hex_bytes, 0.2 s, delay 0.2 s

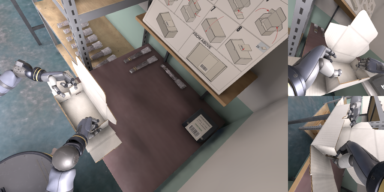R -114 697 191, 60 76 26, -45 5 89, 0, tips 15 42 123, 17 55 124, 7 45 62, -10 43 56, -22 42 51. L -269 669 358, 64 28 -71, -75 5 -66, 31, tips 12 -15 125, 14 -78 125, 6 -44 74, -10 -41 66, -21 -39 60. Base. Camera 1528, 11 88 46, 99 -13 0

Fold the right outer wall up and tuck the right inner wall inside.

800800800800800800FF47FC7E68088008008008008008008008008008008008007D68038077F27FF7BBAD58167FA7FB800800800800800800800800800800800800800800800
